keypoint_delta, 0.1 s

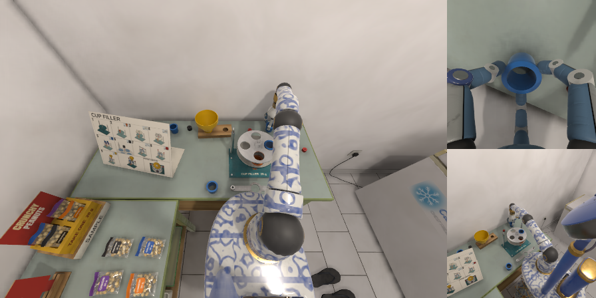R 305 706 676, 0 100 0, -100 0 -5, 51, tips 0 -33 146, 29 17 146, -30 17 146. Base. Camera 757, 0 82 57, 100 0 0

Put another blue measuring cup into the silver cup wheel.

R494476492485501500514501501t500507498i490494497m509495498 B500500500
